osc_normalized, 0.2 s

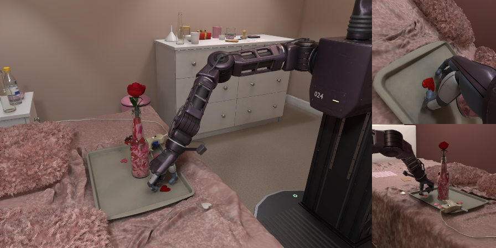R 646 -86 7, 1 0 -100, 97 23 1, 25, tips 14 13 91, 13 65 91, 6 36 62, -9 34 55, -18 33 50. Camera 861 524 514, -39 -82 -42, -91 42 1

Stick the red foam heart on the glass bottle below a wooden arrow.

[-0.002, 0.007, -0.043, 0.001, 0.001, 0.015, 0.39, 0.000, 0.000, 0.000, 0.000, 0.000, 0.000, 0.000, 0.000, 0.000, 0.000, 0.000, 0.000, 0.000, 0.000, 0.000]
